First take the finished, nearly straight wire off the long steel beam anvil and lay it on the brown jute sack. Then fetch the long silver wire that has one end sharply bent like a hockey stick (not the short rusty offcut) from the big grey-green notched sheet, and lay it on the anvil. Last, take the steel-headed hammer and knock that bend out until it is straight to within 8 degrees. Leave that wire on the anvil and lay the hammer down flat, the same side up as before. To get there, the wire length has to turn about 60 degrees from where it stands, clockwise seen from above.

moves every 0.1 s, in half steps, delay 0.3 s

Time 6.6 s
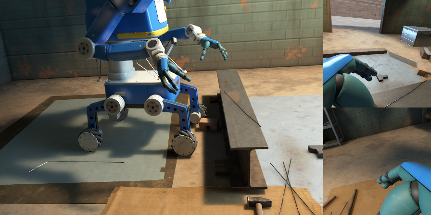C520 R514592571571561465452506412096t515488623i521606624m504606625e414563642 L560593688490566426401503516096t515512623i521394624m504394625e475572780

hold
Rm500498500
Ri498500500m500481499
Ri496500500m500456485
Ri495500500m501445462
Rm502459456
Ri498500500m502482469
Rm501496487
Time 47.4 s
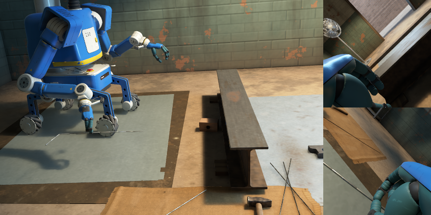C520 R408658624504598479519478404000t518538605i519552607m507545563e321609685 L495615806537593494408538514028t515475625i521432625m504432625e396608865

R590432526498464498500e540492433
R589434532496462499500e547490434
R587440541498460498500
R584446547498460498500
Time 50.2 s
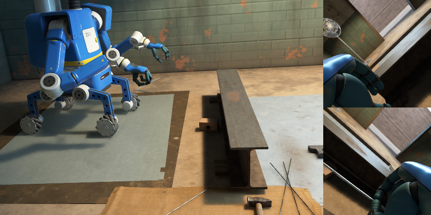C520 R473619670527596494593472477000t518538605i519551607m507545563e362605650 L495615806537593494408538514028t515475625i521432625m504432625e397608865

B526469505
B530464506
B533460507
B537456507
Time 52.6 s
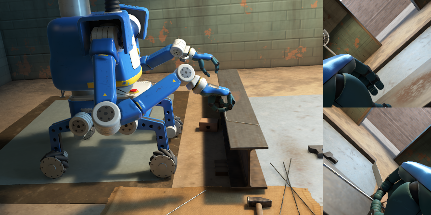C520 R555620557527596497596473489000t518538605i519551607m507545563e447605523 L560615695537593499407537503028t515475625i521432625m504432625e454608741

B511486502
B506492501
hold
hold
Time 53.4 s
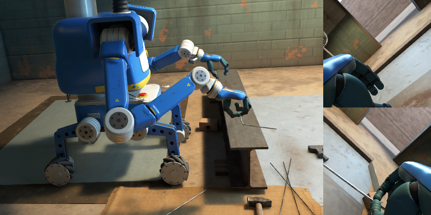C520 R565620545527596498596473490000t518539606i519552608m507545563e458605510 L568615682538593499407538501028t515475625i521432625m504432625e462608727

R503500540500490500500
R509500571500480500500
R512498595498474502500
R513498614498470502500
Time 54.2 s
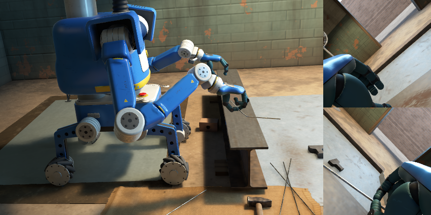C520 R567620562526596501596474506000t518539606i519552608m507545563e467607513 L568615682538593499407538501028t515475625i521432625m504432625e462608727

R515508621498468502500
R514516615499468504500
R514526607499470504500
R512534595499474504500
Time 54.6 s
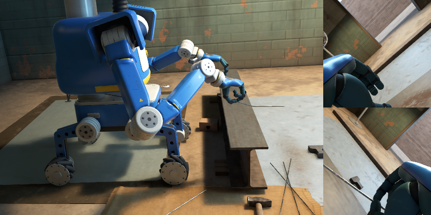C520 R570620586524597506593475526000t518539606i519552608m507545563e481609522 L568615682538593499407538501028t515475625i521432625m504432625e462608727

R510540588499476504500
R509548582497476505500
R511554579497478505500
R510558575497478507500
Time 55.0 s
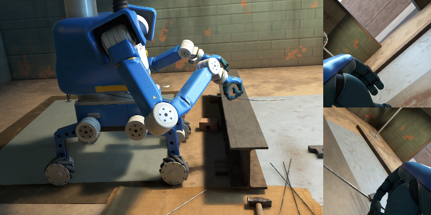C520 R572624608520598509587478545000t518539606i519552608m507545563e492610531 L568615682538593499407538501028t515475625i521432625m504432625e462608727

R508556574497480507500
R507546560497484505500
R505534546498488502500
R503520526498492502500
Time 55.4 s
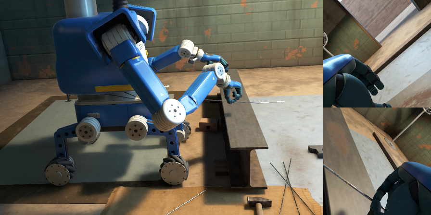C520 R574634623514599510580483558000t518539606i519552608m507545563e499610540 L568615682538593499407538501028t515475625i521432625m504432625e462608727

hold
hold
hold
R500512500
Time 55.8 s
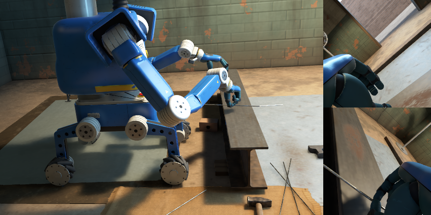C520 R575641633510599509574486565000t518539606i519552608m507545563e503610546 L568615682538593499407538501028t515475625i521432625m504432625e462608727

R500522500
R498528500
R498524500
R498518500
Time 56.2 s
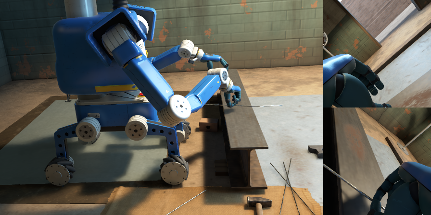C520 R575642633510599509574486566000t518539606i519552608m507545563e503609547 L568615682538593499407538501028t515475625i521432625m504432625e462608727

hold
hold
Rt500504498i501493494
Rt500501500i501495496m500500501
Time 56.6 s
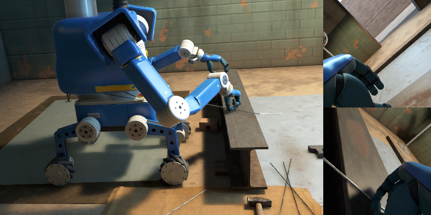C520 R575646633510599509574486566000t518539606i519552608m507545563e502610547 L568615682538593499407538501028t515475625i521432625m504432625e462608727

Ri499498498
Rt500501500i496501501m500500499
Rt501498500i498502500m500500499
Rt501496500i499504500
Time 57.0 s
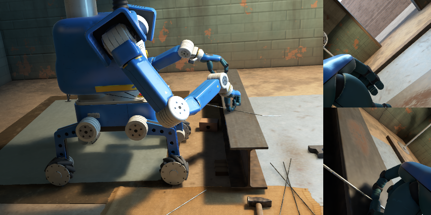C520 R575647633510599509574486566000t518538606i523551607m507545563e502611547 L568615682538593499407538501028t515475625i521432625m504432625e462608727

Rt501491500i499511499m500500502
Rt501494501i499509500m500499507
Rt500497500m500499509
Rm500499507
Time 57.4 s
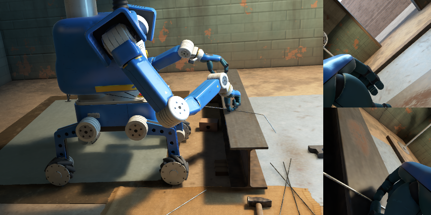C520 R575647633510599509574486566000t517537606i519554608m507545562e502611547 L568615682538593499407538501028t515475625i521432625m504432625e462608727

Rm499500505
hold
Rm500500502
hold
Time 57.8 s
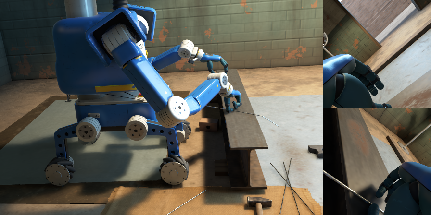C520 R575647633510599509574486566007t518531606i518563608m507543571e502611547 L568615682538593499407538501028t515475625i521432625m504432625e462608727

Rm500500501
hold
hold
hold
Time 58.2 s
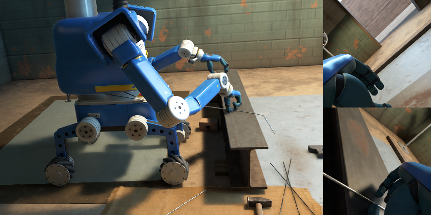C520 R575647633510599509574486566007t518531606i518563608m506543574e502611547 L568615682538593499407538501028t515475625i521432625m504432625e462608727

hold
hold
hold
hold
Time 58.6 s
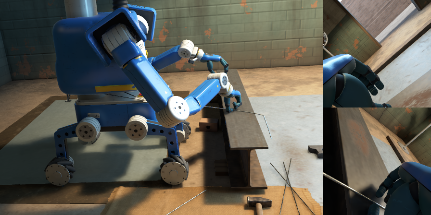C520 R575647633510599509574486566007t518531606i518563608m506543574e502611547 L568615682538593499407538501028t515475625i521432625m504432625e462608727

hold
hold
hold
hold
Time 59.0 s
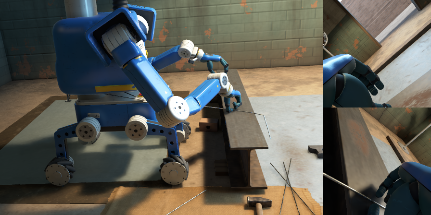C520 R575647633510599509574486566007t518531606i518563608m506543574e502611547 L568615682538593499407538501028t515475625i521432625m504432625e462608727

hold
hold
hold
hold
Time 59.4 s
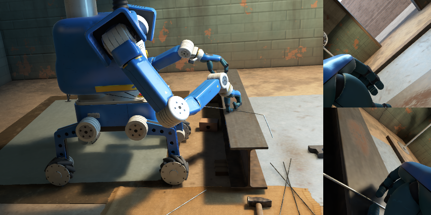C520 R575647633510599509574486566007t518531606i518563608m506543574e502611547 L568615682538593499407538501028t515475625i521432625m504432625e462608727

hold
hold
hold
hold
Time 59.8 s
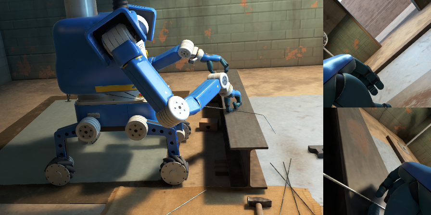C520 R575647633510599509574486566007t518531606i518563608m506543574e502611547 L568615682538593499407538501028t515475625i521432625m504432625e462608727

hold
hold
hold
hold
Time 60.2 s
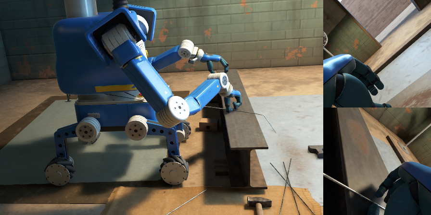C520 R575647633510599509574486566007t518531606i518563608m506543574e502611547 L568615682538593499407538501028t515475625i521432625m504432625e462608727

hold
hold
hold
hold
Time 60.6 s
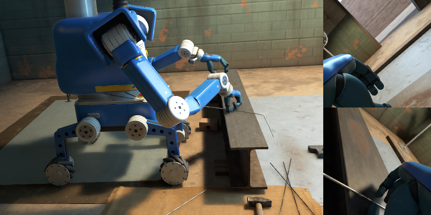C520 R575647633510599509574486566007t518531606i518563608m506543574e502611547 L568615682538593499407538501028t515475625i521432625m504432625e462608727

hold
hold
hold
hold
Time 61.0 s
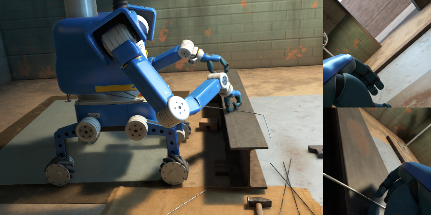C520 R575647633510599509574486566007t518531606i518563608m506543574e502611547 L568615682538593499407538501028t515475625i521432625m504432625e462608727

hold
hold
hold
hold
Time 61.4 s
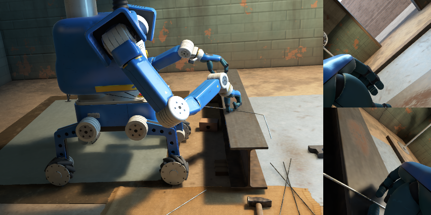C520 R575647633510599509574486566007t518531606i518563608m506543574e502611547 L568615682538593499407538501028t515475625i521432625m504432625e462608727

hold
hold
hold
hold
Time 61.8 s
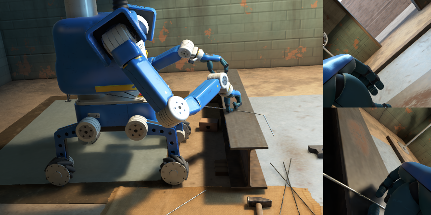C520 R575647633510599509574486566007t518531606i518563608m506543574e502611547 L568615682538593499407538501028t515475625i521432625m504432625e462608727

hold
hold
hold
hold
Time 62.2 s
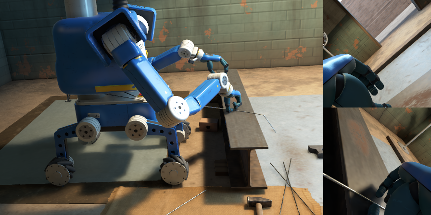C520 R575647633510599509574486566007t518531606i518563608m506543574e502611547 L568615682538593499407538501028t515475625i521432625m504432625e462608727

hold
hold
hold
hold
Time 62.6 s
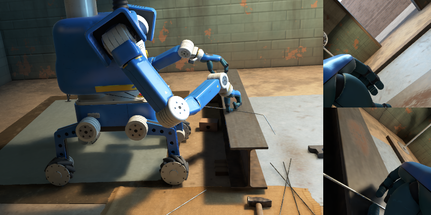C520 R575647633510599509574486566007t518531606i518563608m506543574e502611547 L568615682538593499407538501028t515475625i521432625m504432625e462608727

hold
hold
hold
hold
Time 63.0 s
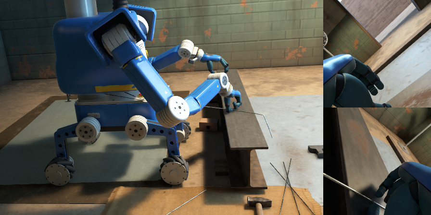C520 R575647633510599509574486566007t518531606i518563608m506543574e502611547 L568615682538593499407538501028t515475625i521432625m504432625e462608727

hold
hold
hold
hold
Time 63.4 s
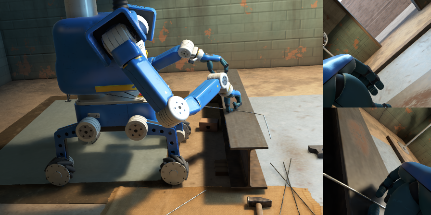C520 R575647633510599509574486566007t518531606i518563608m506543574e502611547 L568615682538593499407538501028t515475625i521432625m504432625e462608727

hold
hold
hold
hold
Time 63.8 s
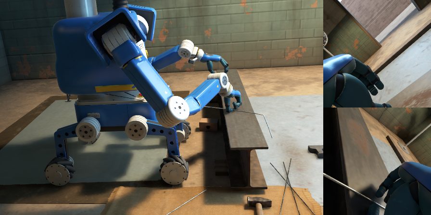C520 R575647633510599509574486566007t518531606i518563608m506543574e502611547 L568615682538593499407538501028t515475625i521432625m504432625e462608727

hold
hold
hold
hold
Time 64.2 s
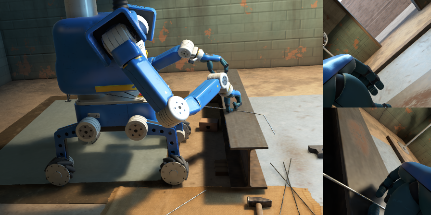C520 R575647633510599509574486566007t518531606i518563608m506543574e502611547 L568615682538593499407538501028t515475625i521432625m504432625e462608727

hold
hold
hold
hold
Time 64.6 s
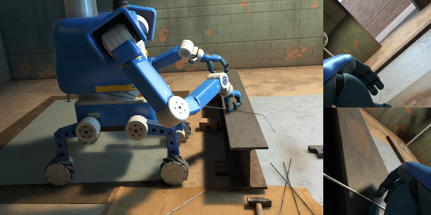C520 R575647633510599509574486566007t518531606i518563608m506543574e502611547 L568615682538593499407538501028t515475625i521432625m504432625e462608727

hold
hold
hold
hold
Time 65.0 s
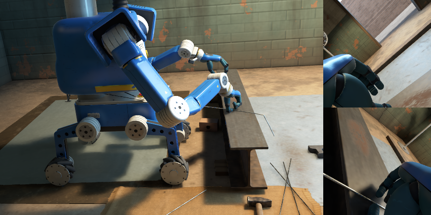C520 R575647633510599509574486566007t518531606i518563608m506543574e502611547 L568615682538593499407538501028t515475625i521432625m504432625e462608727

hold
hold
hold
R498486498
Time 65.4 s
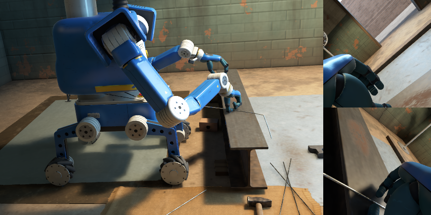C520 R575647633510599509574486566007t518531606i518563608m506543574e502611547 L568615682538593499407538501028t515475625i521432625m504432625e462608727

R495468493
R496442478
R495430462e513478461
R496430436502506500500
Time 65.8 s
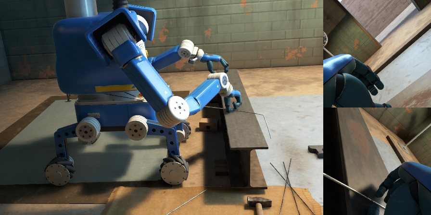C520 R575646633510599509574486566007t518531606i518563608m506543574e502611547 L568615682538593499407538501028t515475625i521432625m504432625e462608727

R493446412502512502500
R492472394505520505500
R493490385505522505500
R492504383507524505500
